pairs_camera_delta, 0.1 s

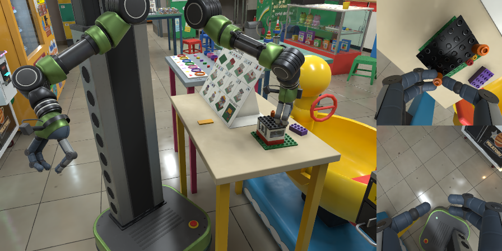R -352 119 711, -6 100 5, -95 -7 30, 30, tips 0 -24 130, 12 23 131, -12 23 131. L 337 -6 977, 0 91 42, 55 -35 76, 6, tips 0 12 129, 12 -12 130, -12 -11 130. Base. Camera 542, -3 -89 -46

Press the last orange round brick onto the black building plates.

R: position x=+0 y=+0 z=+0 grip=+1 thumb thumb_x=+0 thumb_y=+0 thumb_z=+0 index index_x=+0 index_y=+0 index_z=+0 middle middle_x=+0 middle_y=+0 middle_z=+0 | L: position x=+0 y=+5 z=+3 grip=-6 thumb thumb_x=+0 thumb_y=-3 thumb_z=-1 index index_x=+0 index_y=+3 index_z=-1 middle middle_x=+0 middle_y=+2 middle_z=-1 | base forward=+0 left=+0 turn_left=+0.0
